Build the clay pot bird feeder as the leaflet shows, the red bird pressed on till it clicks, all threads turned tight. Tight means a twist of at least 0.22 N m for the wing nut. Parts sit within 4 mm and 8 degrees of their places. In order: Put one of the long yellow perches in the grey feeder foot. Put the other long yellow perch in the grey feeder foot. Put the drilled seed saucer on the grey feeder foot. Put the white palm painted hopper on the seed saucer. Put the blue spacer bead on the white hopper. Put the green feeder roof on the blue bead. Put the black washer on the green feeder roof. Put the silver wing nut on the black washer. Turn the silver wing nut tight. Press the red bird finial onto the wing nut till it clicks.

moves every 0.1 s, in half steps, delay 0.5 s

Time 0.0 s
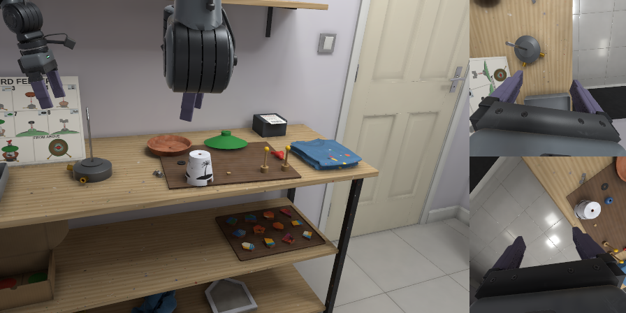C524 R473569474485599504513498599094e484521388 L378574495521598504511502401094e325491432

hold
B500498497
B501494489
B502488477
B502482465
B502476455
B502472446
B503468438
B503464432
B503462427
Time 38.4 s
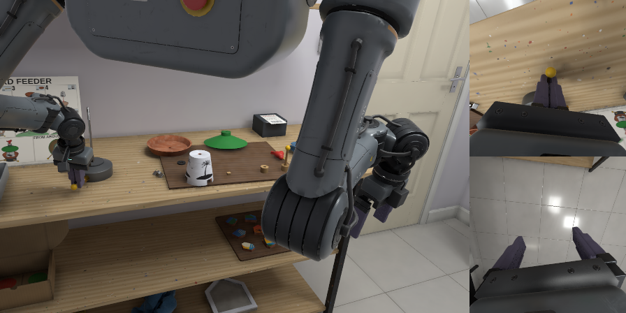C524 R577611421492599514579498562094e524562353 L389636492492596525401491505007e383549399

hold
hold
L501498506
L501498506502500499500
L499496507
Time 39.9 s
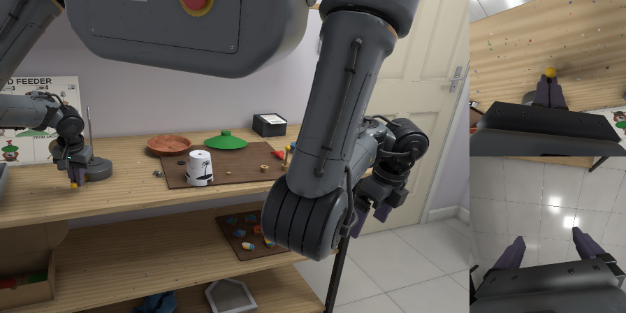C524 R577611421492599514579498562094e524562353 L388635493493597525400492505007e383550400

hold
L499496512
L499496512
hold
L501496508
L501498508502500499500
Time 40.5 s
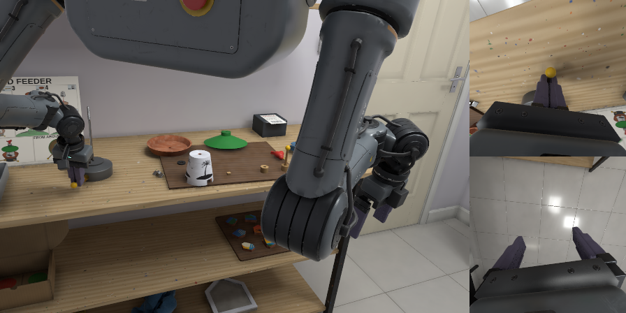C524 R576611421492599513579498562094e524562353 L389635493493597524400492504007e383550400

L501498508499500498500
L501498508497500499500
hold
hold
L499500507
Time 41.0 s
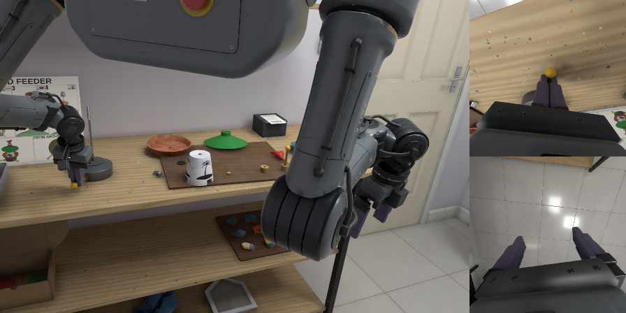C524 R576611421492599514579498562094e524562353 L388635493493597525400492504007e383550400

hold
hold
L500500504
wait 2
L501500502
hold
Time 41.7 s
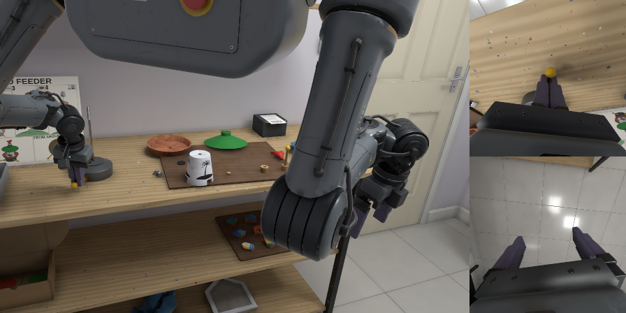C524 R576611421492599513579498562094e524562353 L388635493494597523400492504007e383551401

hold
hold
hold
L499500503500500500513
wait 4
L500500500
hold
hold
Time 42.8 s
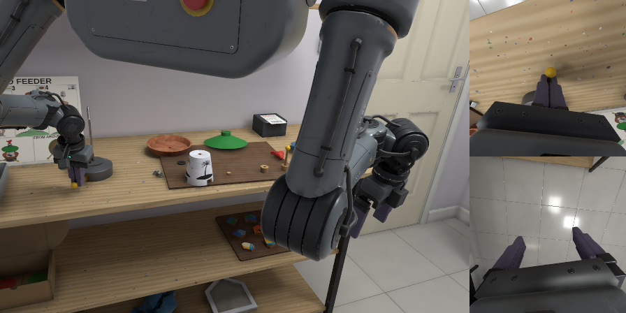C524 R576611421492599514579498562094e524562353 L389635493494597523400492504007e384551401

hold
hold
L500480496
L502460490
L510442489500506500500
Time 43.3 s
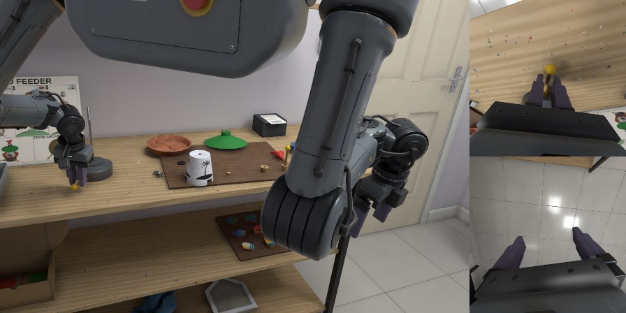C524 R576611422492599514579498562094e524562353 L389635494494597523400492504020e383551401

L525432491500514500515
L553428501503532501500
L581432515505554502500
L600444524508570503500
L610456530511582504500
L616464534514584507500
